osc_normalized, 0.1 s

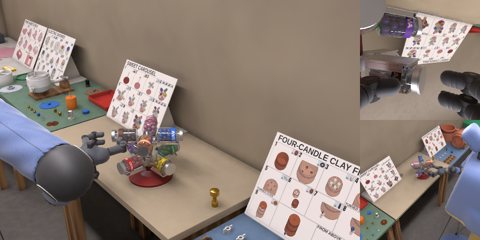R 599 -207 171, 81 59 -3, -59 81 1, 50, tips 0 -37 160, 15 36 162, -15 36 161. Base. Camera -5 -1582 899, 50 76 -41, 82 -57 -5

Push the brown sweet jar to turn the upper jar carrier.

[0.019, 0.037, 0.001, 0.000, 0.000, 0.000, 0.34, 0.000, 0.000, 0.000, 0.000, 0.000, 0.000, 0.000, 0.000, 0.000, -0.001, -0.001, -0.001]
